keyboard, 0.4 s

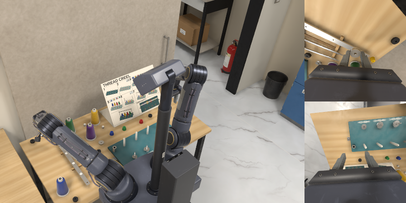R 196 1215 1440, 0 100 0, -78 0 -62, 60. L -488 1351 1219, 10 97 23, -90 0 43, 33. Base. Camera 1436, 4 64 77, 100 -7 0

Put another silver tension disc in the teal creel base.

L> d87 r15 s7 e16 x13
